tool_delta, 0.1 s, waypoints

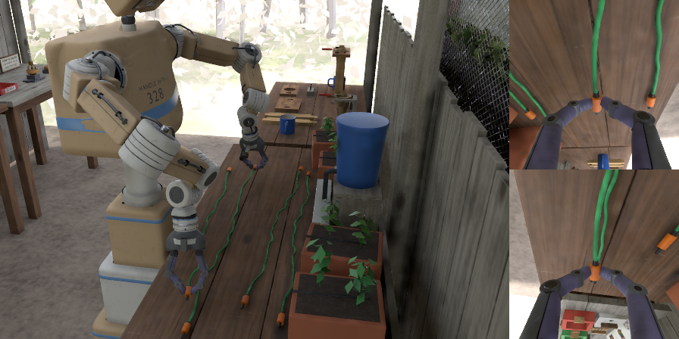R -162 740 933, 1 95 -30, 100 -1 1, 9, tips 0 -11 145, 0 14 146. L 5 746 1665, 13 94 30, -96 4 29, 9, tips 0 17 144, 0 -9 142. Base. Camera 809, 0 41 91, 100 0 0

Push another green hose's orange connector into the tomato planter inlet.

R498535480496500491491t500514493i500477489 L501467481504500510491t500490496i500512495 B500500500
